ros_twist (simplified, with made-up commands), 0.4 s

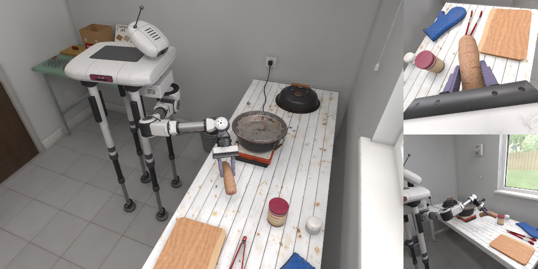R 691 -479 211, 27 -69 -68, -93 -37 1, 41. Base. Camera 847 -1322 1118, -23 75 -62, 96 27 -4

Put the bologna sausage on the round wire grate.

twist: {linear: {x: 0.066, y: 0.224, z: 0.070}, angular: {x: -0.01, y: 0.00, z: 0.27}}
gripper: {position: 0.041}
cmd_vel: {linear: {x: 0.000, y: 0.000}, angular: {z: 0.000}}
